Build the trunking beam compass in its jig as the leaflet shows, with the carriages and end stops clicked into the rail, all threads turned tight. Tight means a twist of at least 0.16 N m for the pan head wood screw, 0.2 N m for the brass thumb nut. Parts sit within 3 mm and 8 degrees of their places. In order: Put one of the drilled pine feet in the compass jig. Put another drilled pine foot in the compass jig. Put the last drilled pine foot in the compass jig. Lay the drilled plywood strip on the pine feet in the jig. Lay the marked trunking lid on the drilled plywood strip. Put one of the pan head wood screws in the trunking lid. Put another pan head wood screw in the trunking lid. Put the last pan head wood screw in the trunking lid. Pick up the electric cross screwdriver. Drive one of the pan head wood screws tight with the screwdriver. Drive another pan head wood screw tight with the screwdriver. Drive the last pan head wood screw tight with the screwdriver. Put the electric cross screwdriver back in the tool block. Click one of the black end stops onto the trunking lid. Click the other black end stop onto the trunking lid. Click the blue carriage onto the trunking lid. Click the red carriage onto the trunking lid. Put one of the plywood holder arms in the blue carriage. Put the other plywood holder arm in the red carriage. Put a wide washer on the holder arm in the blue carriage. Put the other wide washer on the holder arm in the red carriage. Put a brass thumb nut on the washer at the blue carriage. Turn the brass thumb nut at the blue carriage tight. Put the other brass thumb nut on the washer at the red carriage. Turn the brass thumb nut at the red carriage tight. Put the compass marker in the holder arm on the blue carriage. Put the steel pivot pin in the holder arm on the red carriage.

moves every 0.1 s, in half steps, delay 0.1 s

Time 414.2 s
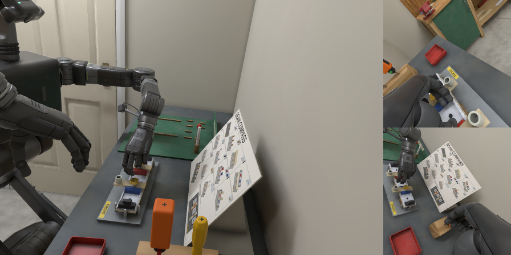C526 R444572348500600500585500553064t514507624i521586626m504587626r487587622l473589609e361565340 L464631434500600500523500597029t516473624i524429625m506428625r490460566l479461560e455582533

L512500520t500506501
L520498510t497501500
L524498504t495499500
L526496496t493498500
L528498490t491496499
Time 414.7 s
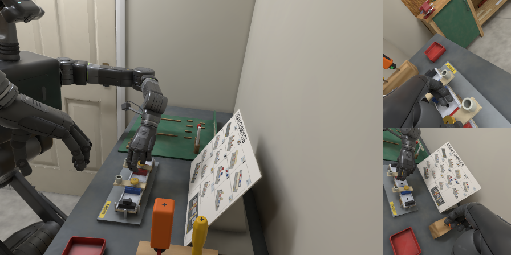C526 R444572348500600500585500553064t514507624i521586626m504587626r487587622l473589609e361565340 L467631439499600500523500597037t522481625i524429625m506428625r490460566l479461560e454583536

L524498484t489493499
L514498478t490488498
L496498474t496489498
L482496478t500494499
L474496486t503500501e502490490
